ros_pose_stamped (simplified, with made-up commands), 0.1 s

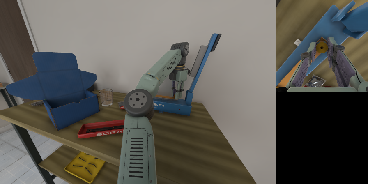R 798 -132 1180, 6 -8 -99, -84 -54 -1, 24. Base. Camera 248 14 1387, 93 15 -35, 16 -99 0
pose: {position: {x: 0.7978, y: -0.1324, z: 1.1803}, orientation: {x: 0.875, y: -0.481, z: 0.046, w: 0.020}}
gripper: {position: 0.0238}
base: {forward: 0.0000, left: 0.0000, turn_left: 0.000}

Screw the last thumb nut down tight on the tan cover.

pose: {position: {x: 0.7979, y: -0.1313, z: 1.1804}, orientation: {x: 0.928, y: -0.370, z: 0.046, w: 0.019}}
gripper: {position: 0.0341}
base: {forward: 0.0000, left: 0.0002, turn_left: 0.000}
